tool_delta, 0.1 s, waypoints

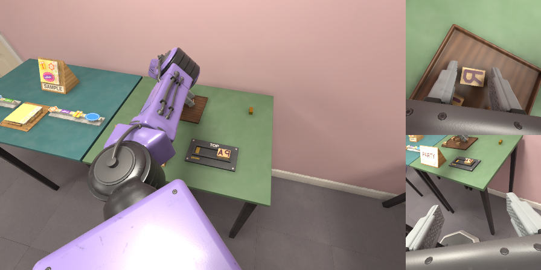R 341 383 -70, -40 43 81, 91 6 41, 94. L -57 617 697, 59 81 2, 4 0 -100, 47. Base. Head 56 52. Camera 1493, 0 79 61, 100 0 0

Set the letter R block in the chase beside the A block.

R500500500 L499500504500500500479 B501500500 E500500
